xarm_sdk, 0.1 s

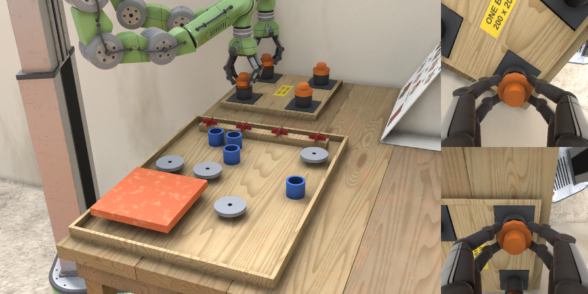R 504 46 886, 0 0 -100, -91 42 0, 43, tips 19 -29 147, 18 30 147, -18 30 146, -18 -30 146. L 597 231 889, 0 0 -100, -100 -10 0, 43, tips 19 29 146, 18 -30 146, -18 -29 146, -18 30 146. Base. Camera 425 -1656 1515, -1 89 -46, 100 -2 -5
right.set_servo_cartesian([504.2, 45.8, 886.4, 180.0, -0.1, -114.9])
right.set_gripper_position(287)
right.move_thumb(18.7, -28.9, 146.6)
right.move_index(18.4, 29.8, 146.5)
right.move_middle(-18.4, 30.0, 146.4)
right.move_ring(-18.4, -29.9, 146.1)
left.set_servo_cartesian([596.8, 230.5, 888.6, -179.8, -0.2, -84.4])
left.set_gripper_position(289)
left.move_thumb(18.8, 29.2, 146.2)
left.move_index(18.4, -29.7, 146.1)
left.move_middle(-18.4, -29.1, 146.4)
left.move_ring(-18.4, 29.6, 146.1)
base.move(0.0, 0.0, 0.0)

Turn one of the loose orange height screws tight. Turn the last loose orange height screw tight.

right.set_servo_cartesian([504.6, 45.8, 885.9, 180.0, -0.2, -129.7])
right.set_gripper_position(177)
right.move_thumb(18.7, -19.7, 143.6)
right.move_index(18.4, 14.5, 142.7)
right.move_middle(-18.4, 15.0, 142.5)
right.move_ring(-18.4, -15.3, 142.2)
left.set_servo_cartesian([596.4, 231.0, 887.8, -179.9, -0.2, -100.9])
left.set_gripper_position(181)
left.move_thumb(18.7, 20.5, 143.6)
left.move_index(18.4, -13.9, 142.4)
left.move_middle(-18.4, -13.9, 142.0)
left.move_ring(-18.4, 14.7, 142.5)
